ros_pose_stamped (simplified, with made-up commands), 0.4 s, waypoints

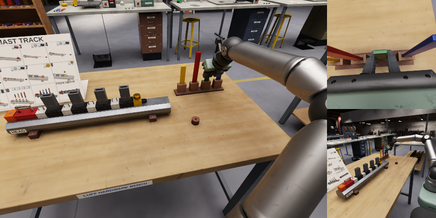R 673 -197 941, 61 2 -79, 3 -100 0, 23. Base. Head -10 41. Camera 16 136 1329, 74 -13 -66, -17 -99 0
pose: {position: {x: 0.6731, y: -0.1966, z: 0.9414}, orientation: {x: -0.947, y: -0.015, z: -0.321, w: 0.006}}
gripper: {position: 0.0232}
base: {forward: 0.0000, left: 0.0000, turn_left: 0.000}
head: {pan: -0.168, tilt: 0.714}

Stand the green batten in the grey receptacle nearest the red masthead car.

pose: {position: {x: 0.6612, y: -0.1880, z: 1.0082}, orientation: {x: -0.947, y: -0.015, z: -0.322, w: 0.005}}
gripper: {position: 0.0000}
